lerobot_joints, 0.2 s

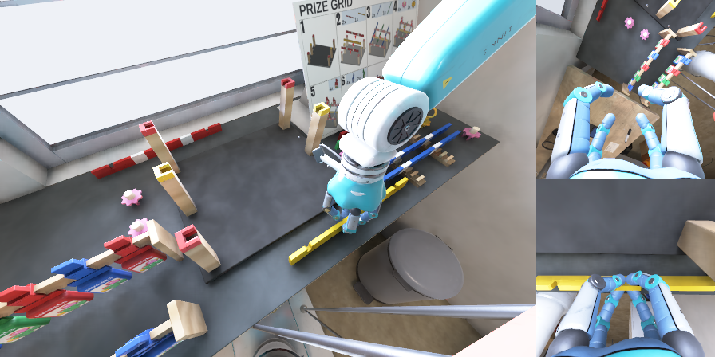R joints 67 43 -116 114 -115 52 36, 237 -219 774, -21 -3 -98, -53 -84 14, 8, tips 0 -10 123, 10 0 123, 0 12 123, -12 0 123. L joints 60 74 -36 129 -78 105 -21, 337 296 1137, 0 0 -100, 0 -100 0, 49, tips 0 31 123, 31 0 123, 0 -31 123, -31 0 123. Torso joints 534. Base. Head -20 54. Camera 145 -25 1118, 55 -20 -81, -34 -94 0
{"right_j1.pos": 67.4, "right_j2.pos": 43.3, "right_j3.pos": -116.5, "right_j4.pos": 114.1, "right_j5.pos": -114.9, "right_j6.pos": 51.7, "right_j7.pos": 35.8, "right_grip.pos": 6, "right_thumb_x.pos": 0.0, "right_thumb_y.pos": -9.7, "right_thumb_z.pos": 122.5, "right_index_x.pos": 10.4, "right_index_y.pos": 0.0, "right_index_z.pos": 122.6, "right_middle_x.pos": 0.0, "right_middle_y.pos": 11.7, "right_middle_z.pos": 122.8, "right_ring_x.pos": -11.7, "right_ring_y.pos": 0.0, "right_ring_z.pos": 122.6, "left_j1.pos": 60.1, "left_j2.pos": 74.4, "left_j3.pos": -36.1, "left_j4.pos": 129.1, "left_j5.pos": -77.8, "left_j6.pos": 105.5, "left_j7.pos": -21.3, "left_grip.pos": 39, "left_thumb_x.pos": 0.0, "left_thumb_y.pos": 31.1, "left_thumb_z.pos": 123.4, "left_index_x.pos": 31.0, "left_index_y.pos": 0.0, "left_index_z.pos": 123.1, "left_middle_x.pos": 0.0, "left_middle_y.pos": -30.9, "left_middle_z.pos": 122.7, "left_ring_x.pos": -31.0, "left_ring_y.pos": 0.0, "left_ring_z.pos": 123.1, "t1.pos": 534.2, "forward.pos": 0.0, "left.pos": 0.0, "turn_left.pos": 0.0, "pan.pos": -20.1, "tilt.pos": 53.9}

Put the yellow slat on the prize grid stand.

{"right_j1.pos": 69.4, "right_j2.pos": 45.1, "right_j3.pos": -115.7, "right_j4.pos": 117.5, "right_j5.pos": -113.8, "right_j6.pos": 53.2, "right_j7.pos": 36.4, "right_grip.pos": 0, "right_thumb_x.pos": 0.0, "right_thumb_y.pos": 9.1, "right_thumb_z.pos": 109.7, "right_index_x.pos": -15.6, "right_index_y.pos": 0.0, "right_index_z.pos": 103.7, "right_middle_x.pos": 0.0, "right_middle_y.pos": -16.4, "right_middle_z.pos": 102.4, "right_ring_x.pos": 15.4, "right_ring_y.pos": 0.0, "right_ring_z.pos": 103.6, "left_j1.pos": 60.1, "left_j2.pos": 74.4, "left_j3.pos": -36.1, "left_j4.pos": 129.1, "left_j5.pos": -77.8, "left_j6.pos": 105.5, "left_j7.pos": -21.3, "left_grip.pos": 39, "left_thumb_x.pos": 0.0, "left_thumb_y.pos": 30.8, "left_thumb_z.pos": 123.0, "left_index_x.pos": 31.0, "left_index_y.pos": 0.0, "left_index_z.pos": 122.8, "left_middle_x.pos": 0.0, "left_middle_y.pos": -31.3, "left_middle_z.pos": 122.8, "left_ring_x.pos": -31.0, "left_ring_y.pos": 0.0, "left_ring_z.pos": 122.8, "t1.pos": 534.2, "forward.pos": 0.0, "left.pos": 0.0, "turn_left.pos": 0.0, "pan.pos": -20.1, "tilt.pos": 53.9}
